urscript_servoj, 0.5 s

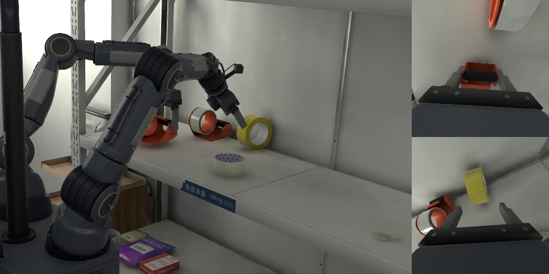R joints -16 27 7 76 -44 50 54, 637 -138 114, 64 -3 -77, -27 -95 -19, 88. L joints -15 36 17 68 -31 83 34, 539 74 60, 10 0 -99, 1 -100 0, 73. Torso joints 539. Camera -678 -1325 543, 68 68 -27, 71 -70 5
servoj([-0.2714, 0.4791, 0.1178, 1.3301, -0.7761, 0.8801, 0.9433]) # right
rq_move(51) # right
servoj([-0.2605, 0.6325, 0.3033, 1.1855, -0.5386, 1.4497, 0.6017]) # left
rq_move(85) # left
set_torso([0.539])

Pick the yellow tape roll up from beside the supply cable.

servoj([-0.3497, 0.5760, 0.0560, 1.2399, -0.9523, 0.8915, 0.9059]) # right
servoj([-0.2606, 0.6319, 0.3036, 1.1851, -0.5378, 1.4517, 0.6016]) # left
rq_move(108) # left
